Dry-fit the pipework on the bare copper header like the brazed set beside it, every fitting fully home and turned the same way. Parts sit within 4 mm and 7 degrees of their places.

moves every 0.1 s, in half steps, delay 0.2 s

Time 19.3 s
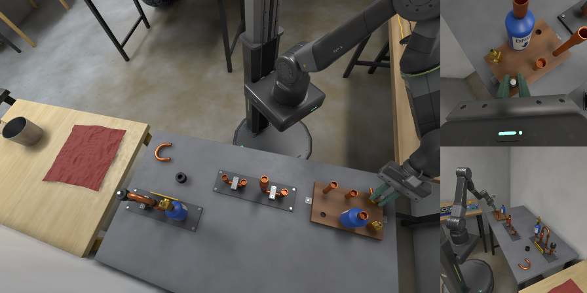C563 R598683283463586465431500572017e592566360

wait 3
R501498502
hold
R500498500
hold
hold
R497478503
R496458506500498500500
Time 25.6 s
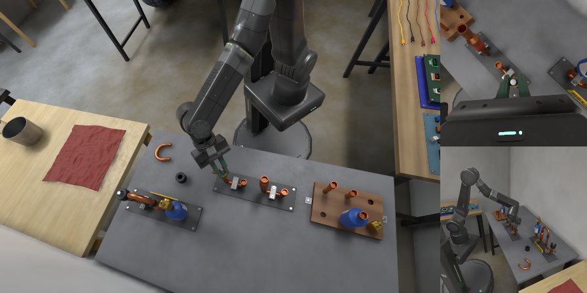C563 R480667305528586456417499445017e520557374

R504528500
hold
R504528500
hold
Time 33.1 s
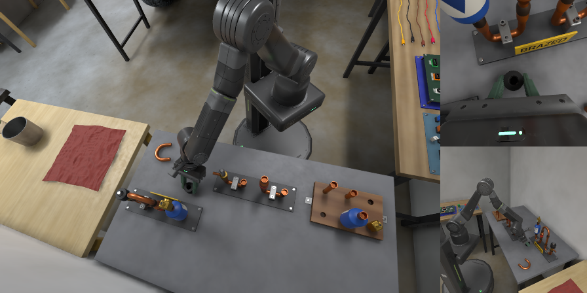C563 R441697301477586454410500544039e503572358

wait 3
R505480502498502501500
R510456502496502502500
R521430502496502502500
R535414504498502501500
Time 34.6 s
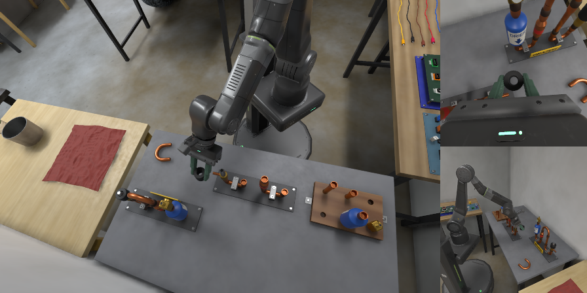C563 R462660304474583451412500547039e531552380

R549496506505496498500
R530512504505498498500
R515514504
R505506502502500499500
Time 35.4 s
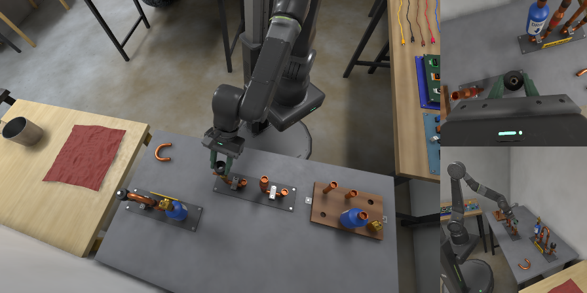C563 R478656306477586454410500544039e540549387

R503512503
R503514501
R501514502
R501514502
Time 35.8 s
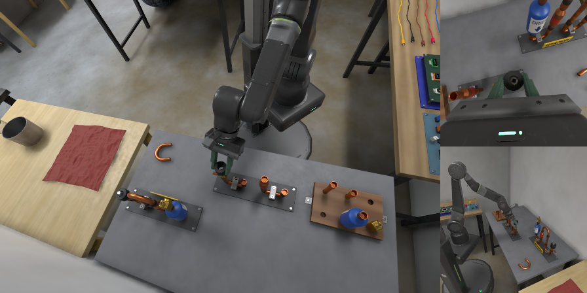C563 R478658306477586454410500544039e539549386

R503516501
R503522501
R503530503
R503540503
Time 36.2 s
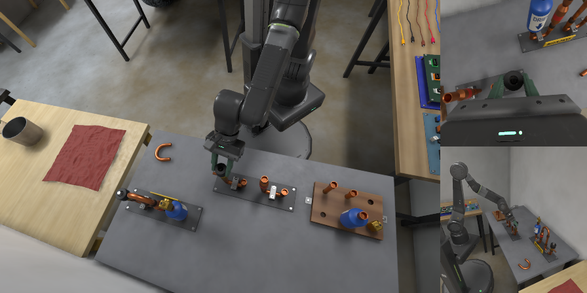C563 R478661305476585453410500544039e538549384

R503544501
R503544501504500498500
R503542503505500498500
R503532503
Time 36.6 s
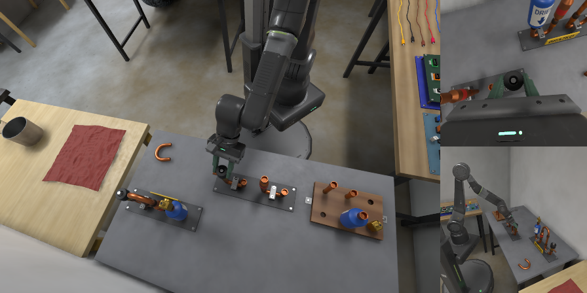C563 R478667305476585453410500544039e537551381

hold
R503522501
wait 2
R503516501
R503508501
R503502501502500499500
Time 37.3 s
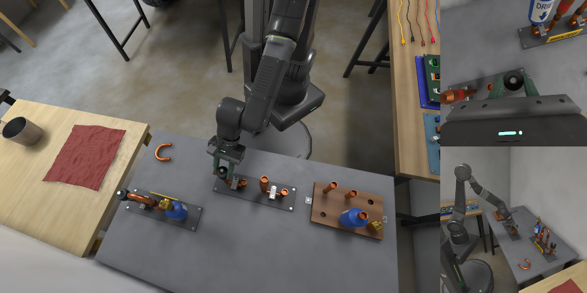C563 R478669306476585453410500544039e535551379

R503496501
hold
hold
R503496501500500500516
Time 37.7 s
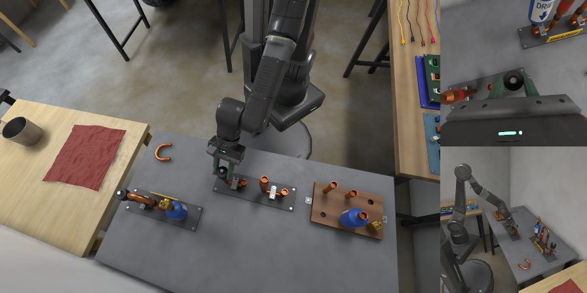C563 R478669306477586454410500544039e536551379

hold
hold
hold
hold
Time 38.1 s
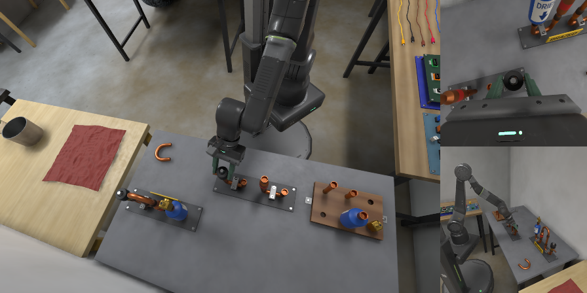C563 R478669305477586454410499544055e536551379

R501500502
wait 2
R508488514
R517478527
R529474531498502501500
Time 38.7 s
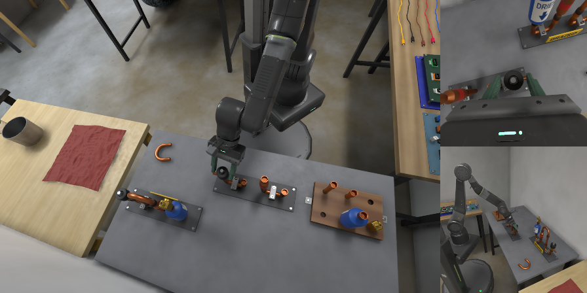C563 R478669306477586454410500544055e536551379

R541478527497502499500
R564484515499498498500
R587490502503496497500
R599496495505494498500
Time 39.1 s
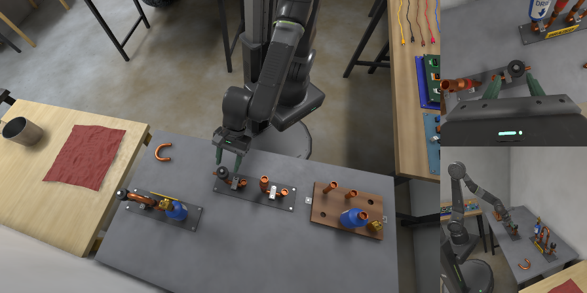C563 R483664311476585454411500545055e541548388

R603498490505494498495
R604500488504492498500
R603502486504492498490
R604504483504492498500
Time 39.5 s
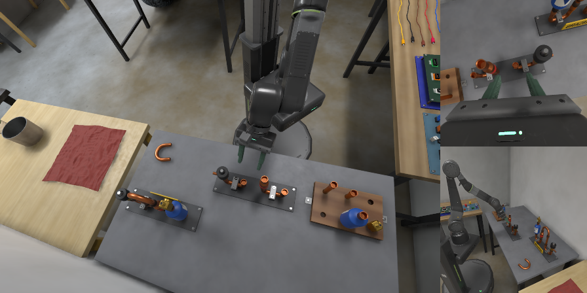C563 R501663311479587455409500542055e548547394

R604502481502490499496
R604504481500490500500
R603504480498492501500
R603506480497492499500
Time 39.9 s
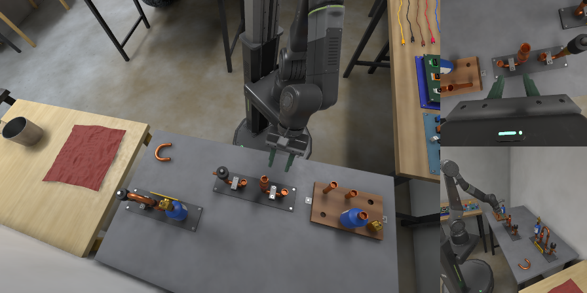C563 R527663307482588456407499536041e552546396

R603506480497492499500
R600506479496494500500
R596508478496496500497
R578510482496496500497
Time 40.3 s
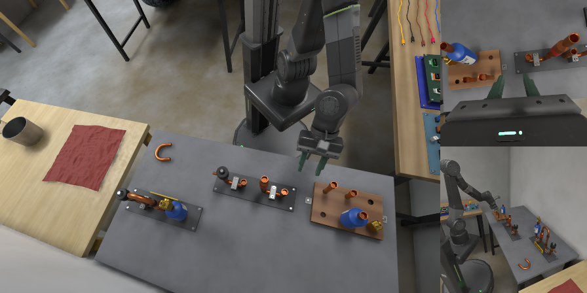C563 R549664303484587454405499531041e557547393

R555510486497498499497
R529506491
R509502496499498498500
hold
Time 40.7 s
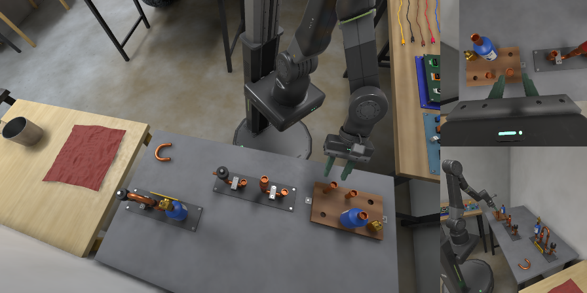C563 R565666299484586451404499529038e562548387

hold
hold
hold
hold
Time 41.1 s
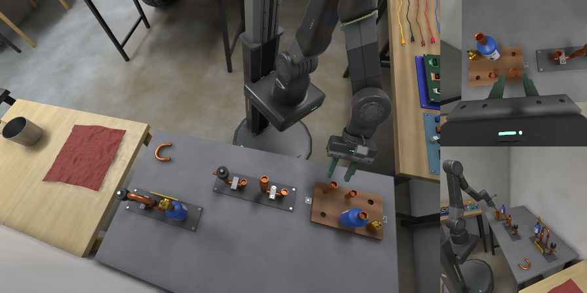C563 R568666298486586451404500528038e562549386

hold
R498500501
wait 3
R497514493
R494530483
R493536479
R494532483
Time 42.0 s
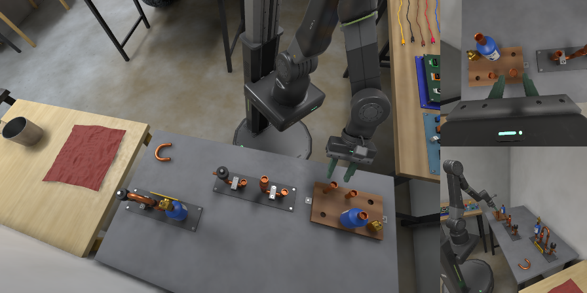C563 R567667297486586451404500528038e563549385

R495528485
R496522486498500501462
R497514493
hold
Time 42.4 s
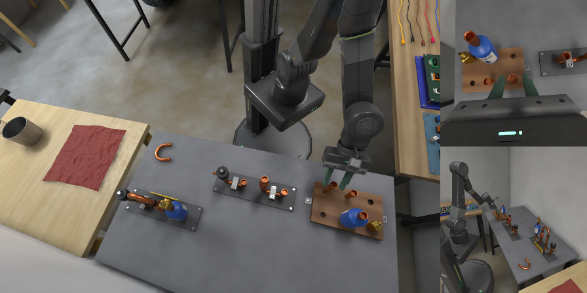C563 R566674293486586451404500528038e564552375

hold
hold
hold
hold
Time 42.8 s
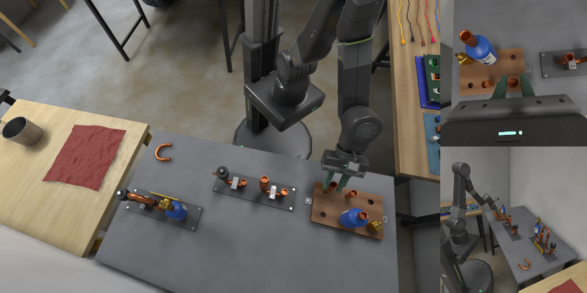C563 R566677292485585450404500528028e564553372

hold
R498480501
R499460503
R497450512496496500500
R490450522489492501500
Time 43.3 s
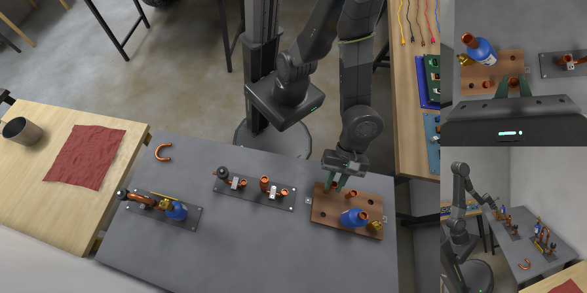C563 R565675292485586450404500528021e564552374

R475460538495490502500
R460472551502492505500
R437476551505496506500
R418474542505500506500
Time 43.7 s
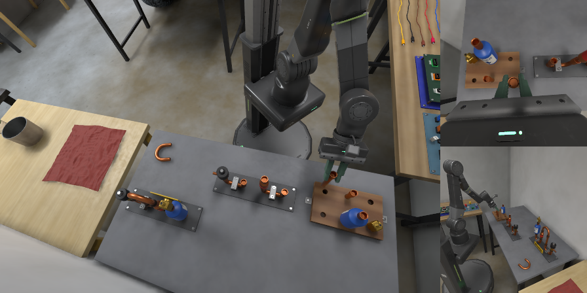C563 R561665298487584446403500522021e560548387

R407474532504506505500
R399474524503508503500
R396472517503510503500
R396472512503510501500
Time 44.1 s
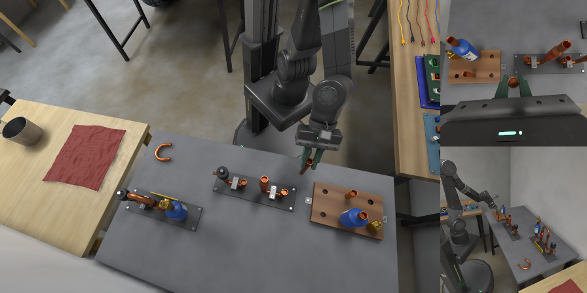C563 R543660306484585449403496523021e554546400

R395472506502510499500
R394472500499510498500
R396474493497508499500
R400476482496506500500
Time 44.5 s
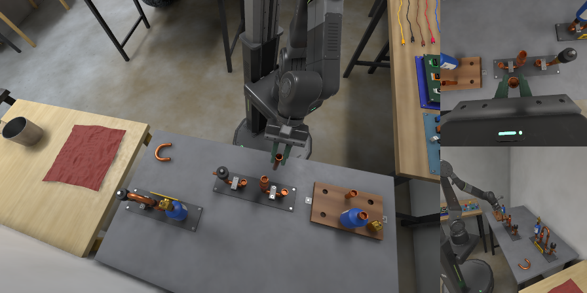C563 R520654309482586452405496530021e552546405

R413484467495502498500
R431494459497496497500
R455512468501494497500
R476522480504496498500
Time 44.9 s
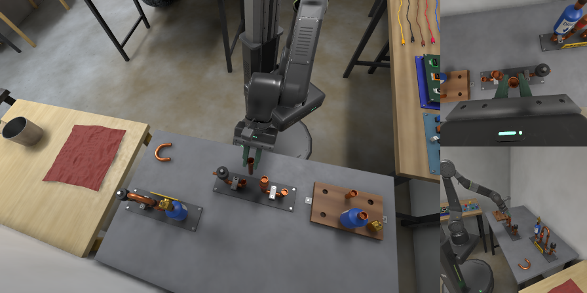C563 R500650304482584449405499532021e549546400

R490516492502498499500
hold
hold
R503498501
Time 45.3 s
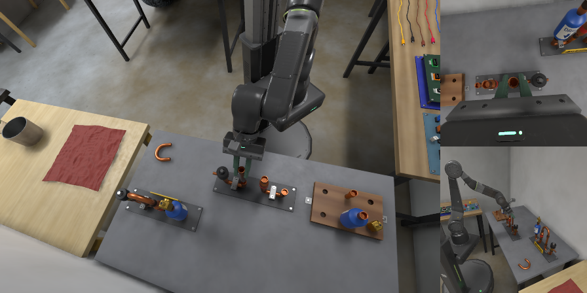C563 R495653300485585450404500529021e545547391

R503500501
hold
hold
hold
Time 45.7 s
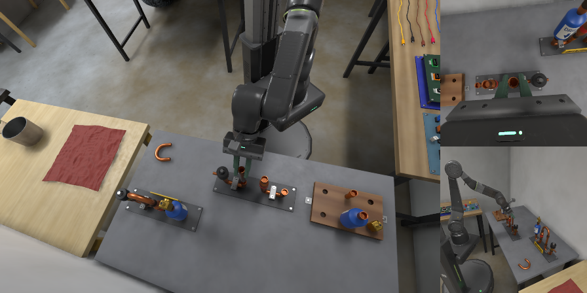C563 R495653300485585450404500529021e545547391

hold
hold
R503498501
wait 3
R503506501
R503516501501498502500
R503520501
R501518502
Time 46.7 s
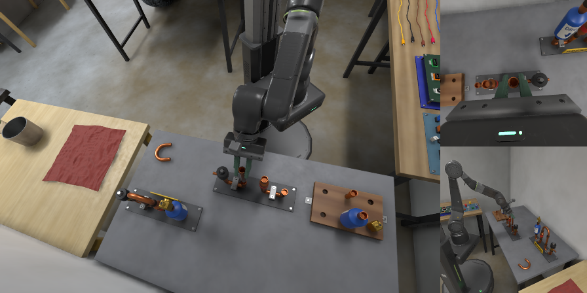C563 R495654300485585450404500529021e545548390

R501516502
R501516502
R503514501
R503516501
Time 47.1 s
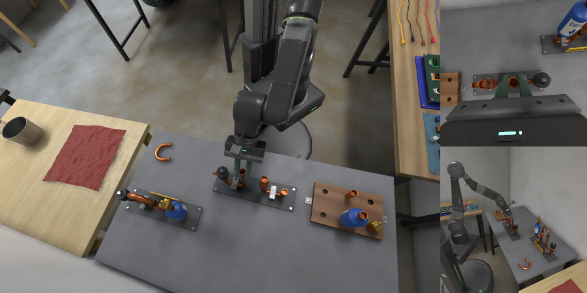C563 R495658300485585450404499528021e544548387

R503520501
R503524501502500499500
R503526501
R503526501
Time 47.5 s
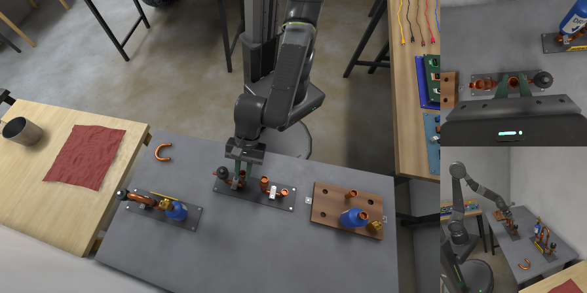C563 R495662300485585450404499528021e543549385

R502526504504500498500
hold
hold
R503518501
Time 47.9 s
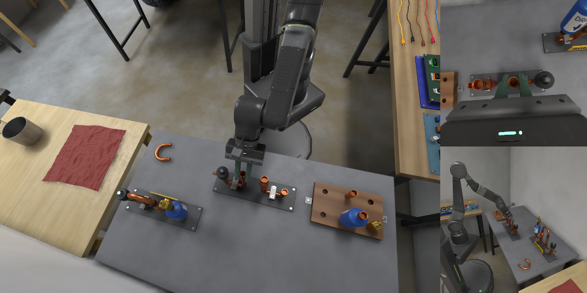C563 R495663300485585450404499528021e542549383

R503510501504502498500
R503502501502502499500
R503496503
hold
R502494504
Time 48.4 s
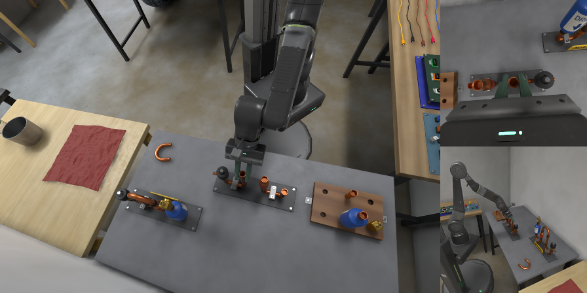C563 R495663300484585450404499528021e542549384

hold
hold
R503498501500500500500
hold
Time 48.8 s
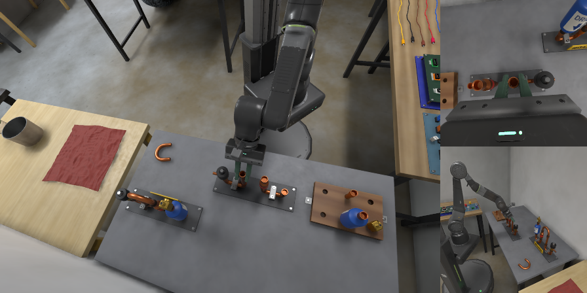C563 R495663299484585450404499529021e542549384

hold
hold
R501498502500500500515
hold
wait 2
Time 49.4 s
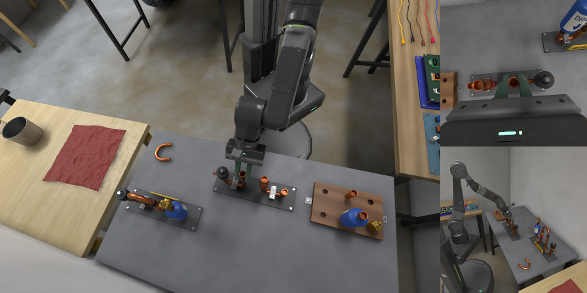C563 R495663299484585451404499529021e542549384

hold
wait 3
R507482510
R511466519
R515458519494500501500
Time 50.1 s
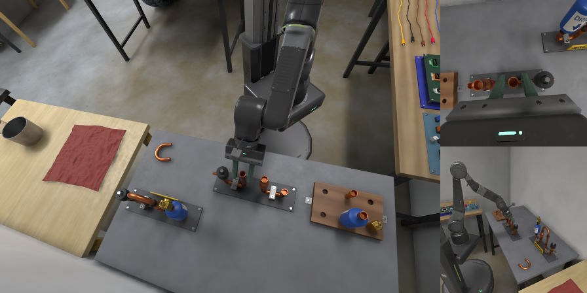C563 R495663300484585451404499529036e542549384

R522460514488500503500
R543466502491496504500
R567472492494494501500
R583478480497492499500
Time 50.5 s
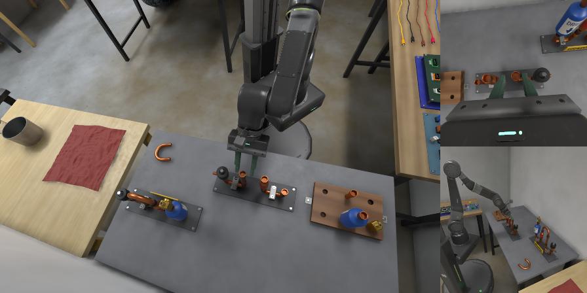C563 R498655303483583447404499529036e547547394

R593484473499490498508
R595492468499488498500
R597498467499488498516
R597502467501490497500
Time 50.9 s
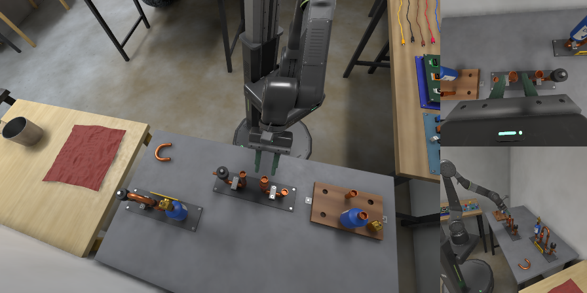C563 R515650299486582444403500523036e551546400

R595508468501490497508
R594514466504490498500
R594520466504492498509
R593526468504494498500
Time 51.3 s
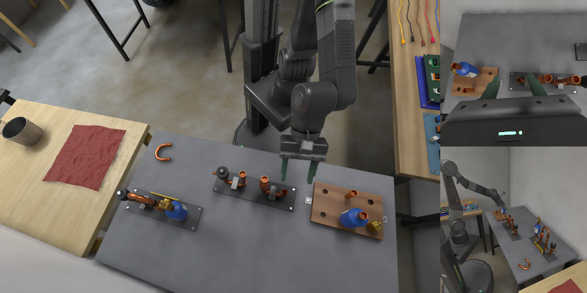C563 R536650292492582443401501515060e553546397

R590532470504494498500
R587536469504496498500
R587538469504496498500
R583540469503498501500
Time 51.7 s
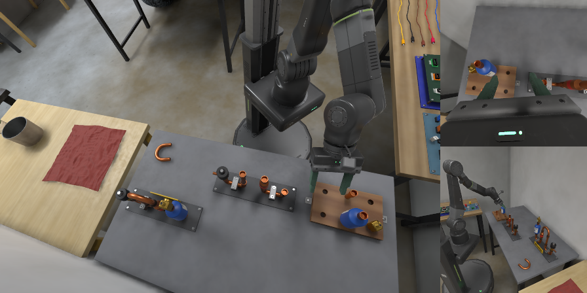C563 R556656284495584446401501511069e558548387

R571542468503500501503
R551540472502502499500
R529534478502502499500
R510520489
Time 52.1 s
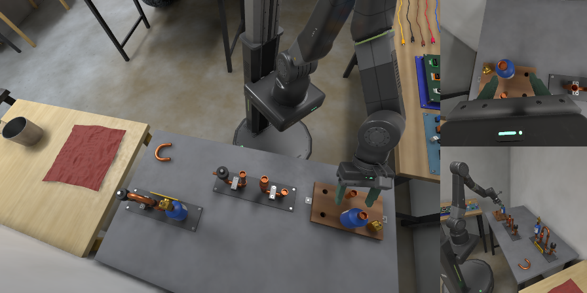C563 R574665277495585448400500510069e566553373

R501506497500500500503
R499498503
hold
hold
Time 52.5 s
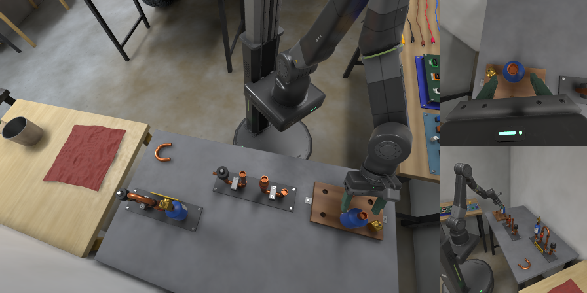C563 R578670274494586449401500511072e570556367

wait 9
R499498503
hold
hold
R497516493
R496530482
R496534477499502498500
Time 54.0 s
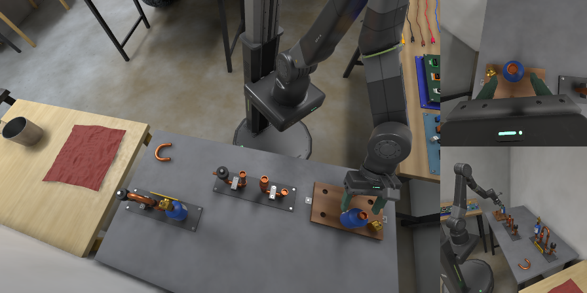C563 R578670274494586449401500511072e569556368

R498532481
R498528486
R497522488500500500460
R497514493500500500460
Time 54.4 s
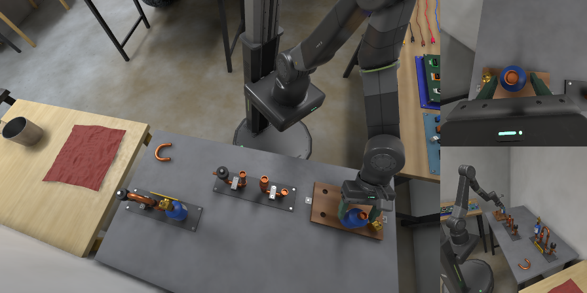C563 R577678269494586449401500512072e571560360

R499504498498500501460
hold
hold
R499498503500500500460
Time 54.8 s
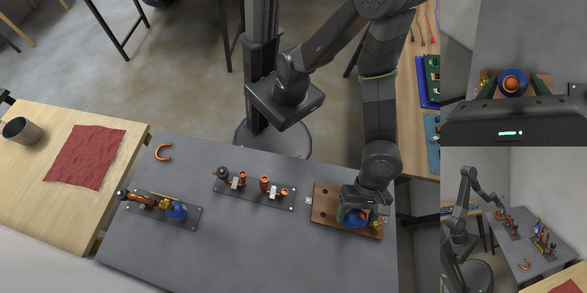C563 R577681267494586449401500512066e571562356

R501498502500500500490
R501498502500500500490
R499498503500500500490
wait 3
R498480501
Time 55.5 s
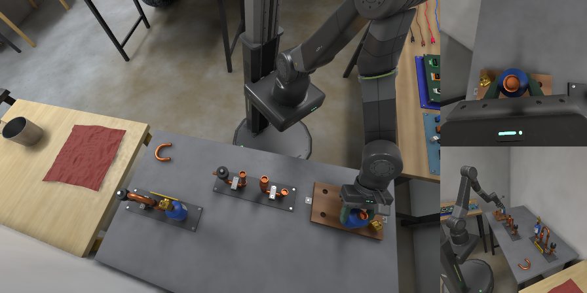C563 R577681267494586449401500512051e571562356

R495460502
R484448509496498500500
R464446518494496501500
R441448529496496500500
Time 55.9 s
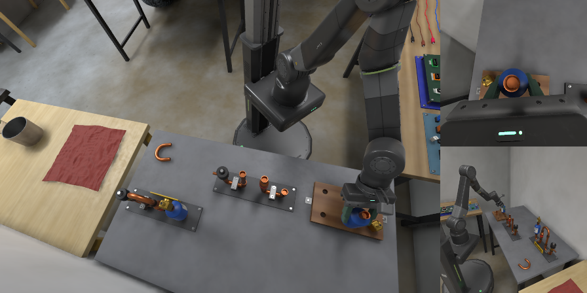C563 R576675267494585448401500512051e571560359

R421452538499498503500
R412454542
R410460543
R408464544
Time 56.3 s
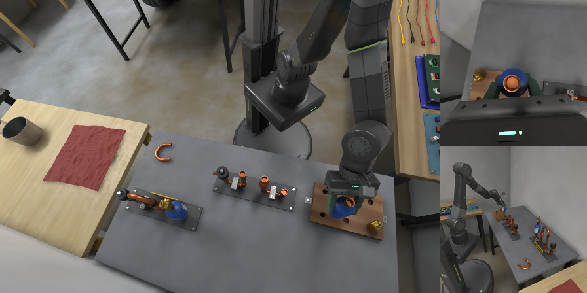C563 R562665274495584446400500509051e563553371

R406466545503502501500
R408472544502504499500
R417480540
R437496531503502501500
